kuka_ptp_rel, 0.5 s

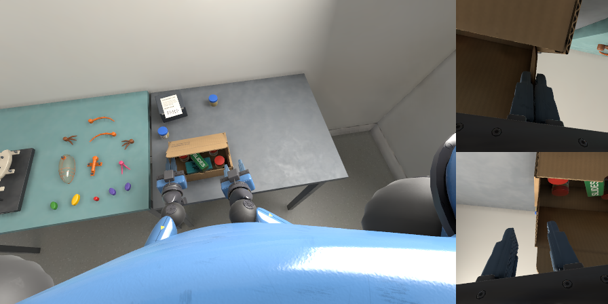R joints -52 -28 122 -49 -66 48, 376 -85 177, 83 -6 -56, -9 96 -25, 40. L joints -25 -23 97 -86 -26 95, 465 140 117, 96 3 -28, -3 100 -2, 6. Torso joints 787. Base. Camera 90 -12 892, 43 -8 -90, -18 -98 0

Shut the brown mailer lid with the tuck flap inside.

R: PTP_REL {A1 4.29, A2 12.28, A3 11.63, A4 18.44, A5 -22.43, A6 -57.57}
R: GRIP(46.3)
L: PTP_REL {A1 -0.07, A2 -0.02, A3 0.03, A4 -0.01, A5 -0.08, A6 0.01}
L: GRIP(0.5)
